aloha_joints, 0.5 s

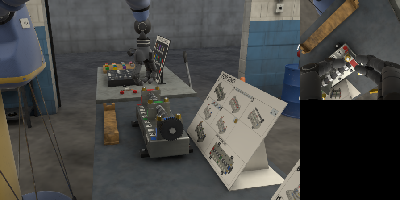R joints 108 32 -114 117 -70 6 123, 669 -113 185, 1 1 -100, 64 77 1, 26, tips 0 -25 159, 15 23 160, -15 24 160. Torso joints 743. Base. Camera 561 -1335 513, 10 94 -31, 99 -11 -2
[1.878, 0.552, -1.994, 2.035, -1.222, 0.108, 2.138, 0.17, 0.000, -0.025, 0.159, 0.015, 0.023, 0.160, -0.015, 0.024, 0.160, 0.743, 0.000, 0.000, 0.000]

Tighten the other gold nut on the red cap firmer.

[1.906, 0.527, -2.020, 1.944, -1.206, 0.156, 1.694, 0.17, 0.000, -0.026, 0.159, 0.015, 0.023, 0.160, -0.015, 0.024, 0.160, 0.743, 0.000, 0.000, 0.000]
